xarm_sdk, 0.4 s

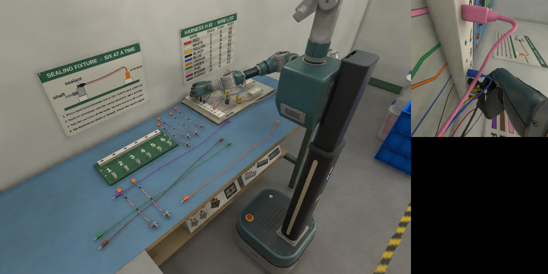R 645 69 862, 87 1 -50, 5 99 11, 0, tips 13 43 104, 19 49 107, 6 45 62, -10 43 56, -22 42 51. Base. Camera -303 884 1608, 55 -53 -65, -70 -72 -1
arm.set_servo_cartesian([644.8, 68.6, 861.8, 168.0, 59.5, 166.9])
arm.set_gripper_position(0)
arm.move_thumb(13.2, 43.0, 103.9)
arm.move_index(19.5, 49.4, 107.3)
arm.move_middle(6.5, 44.9, 62.5)
arm.move_ring(-9.6, 42.6, 56.0)
arm.move_little(-21.7, 41.6, 50.8)
base.move(0.0, 0.0, 0.0)

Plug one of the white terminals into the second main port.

arm.set_servo_cartesian([646.1, 64.7, 848.5, 169.0, 59.0, 167.6])
arm.move_thumb(20.6, 60.9, 90.7)
arm.move_index(24.6, 29.3, 90.3)
arm.move_middle(6.4, 44.7, 62.7)
arm.move_ring(-9.7, 42.8, 56.0)
arm.move_little(-21.4, 41.6, 50.8)
